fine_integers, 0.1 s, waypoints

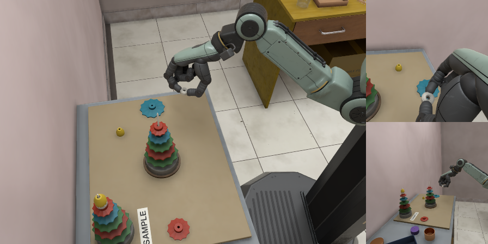R 506 -78 136, 17 32 -93, 88 -48 0, 6, tips 22 37 128, 24 71 131, 8 54 76, -14 51 68. Camera 518 529 782, -1 -62 -79, -100 2 0
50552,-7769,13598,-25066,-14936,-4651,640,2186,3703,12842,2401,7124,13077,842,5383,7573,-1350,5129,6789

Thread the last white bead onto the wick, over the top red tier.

52627,-2799,18598,-24889,-15023,-4732,0,2413,5094,12241,2702,5726,12279,842,5385,7563,-1349,5200,6704
